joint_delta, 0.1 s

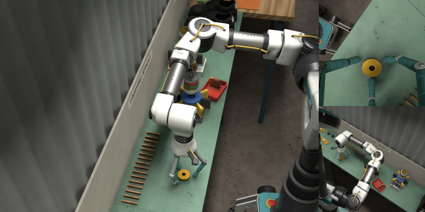R joints 106 6 -101 86 -80 81 -101, 479 141 15, 0 1 -100, 100 -1 0, 58, tips 0 -35 200, 31 18 199, -30 18 200. Torso joints 261. Camera 435 956 1195, 10 -69 -71, -99 -10 -4

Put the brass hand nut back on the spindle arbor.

R500500500500500500500496t500503500i498499501m503498500
